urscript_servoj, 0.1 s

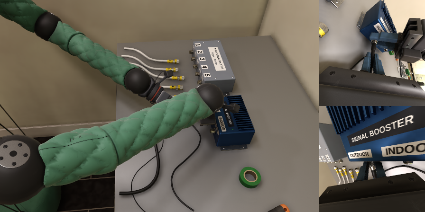R joints 66 40 -83 68 -83 52 29, 973 -281 892, 23 45 -86, -12 -87 -49, 20. L joints 42 3 -62 73 5 -35 86, 912 -273 890, 73 -51 -45, -11 -74 67, 9. Torso joints 834. Camera 672 -860 1637, 15 65 -75, 97 -23 0
servoj([1.1600, 0.7027, -1.4416, 1.1825, -1.4401, 0.9092, 0.4976]) # right
rq_move(209) # right
servoj([0.7414, 0.0528, -1.0769, 1.2686, 0.0882, -0.6158, 1.4930]) # left
rq_move(233) # left
set_torso([0.834])

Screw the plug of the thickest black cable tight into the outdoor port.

servoj([0.9970, 0.7114, -1.2168, 1.1238, -1.1184, 0.8614, 0.1904]) # right
rq_move(233) # right
servoj([0.7423, 0.0550, -1.0754, 1.2679, 0.0896, -0.6114, 1.4919]) # left
rq_move(239) # left
